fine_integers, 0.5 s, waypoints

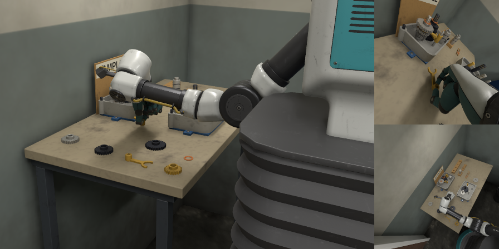R 551 -294 826, -1 0 -100, 16 -99 0, 4, tips 18 33 106, 19 59 108, 7 45 63, -10 42 56, -22 42 51. Base. Camera 3 692 1261, 36 -86 -36, -92 -40 4
55062,-29365,82596,31312,2463,-126,372,1793,3329,10608,1868,5923,10842,665,4479,6266,-980,4207,5608,-2197,4207,5084,0,0,0

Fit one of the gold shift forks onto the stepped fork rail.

50799,-33082,89905,30222,4336,-688,0,1994,5085,9654,2208,4033,9535,666,4481,6256,-990,4225,5597,-2128,4129,5138,-7,-10,2
